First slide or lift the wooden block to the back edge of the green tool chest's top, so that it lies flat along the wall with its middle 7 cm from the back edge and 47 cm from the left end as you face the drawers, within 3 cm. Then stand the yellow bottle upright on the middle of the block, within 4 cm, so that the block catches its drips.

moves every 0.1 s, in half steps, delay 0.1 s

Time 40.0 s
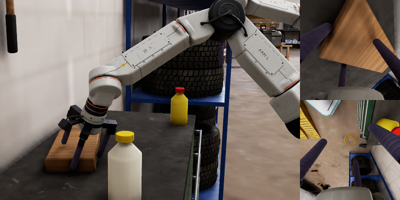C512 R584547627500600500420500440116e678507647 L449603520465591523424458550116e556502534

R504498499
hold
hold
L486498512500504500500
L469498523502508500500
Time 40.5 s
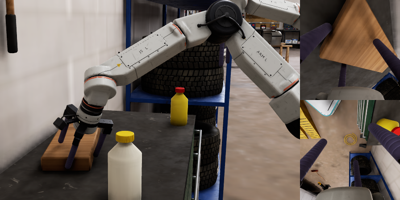C512 R584547627500600500420500440116e678507646 L447603522465591524425458552116e555503534

L458498532502512502500
L453498539500512502500
L455498541500512500500e464542503
L459498540502512502500e466544503
L464498544502512502500
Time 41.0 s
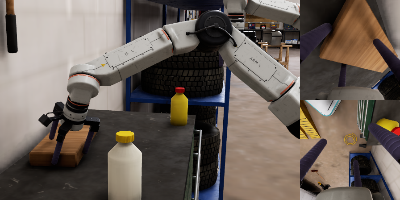C512 R584547627500600500420500441116e678507647 L436603530469591527431459559116e547511533

L468498545500512502500
L474498544500510502500
L483498537502506502500
L493498521502504502500
hold
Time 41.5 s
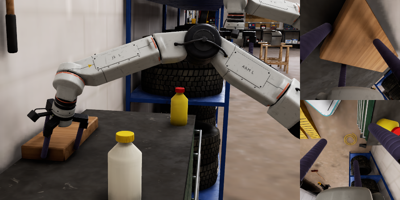C512 R584547627500600500420500440116e678507647 L427603541472591531437458566116e541520533

hold
L510474499
L518450497
L537432507e530458512
L557430520502504502500e546446522
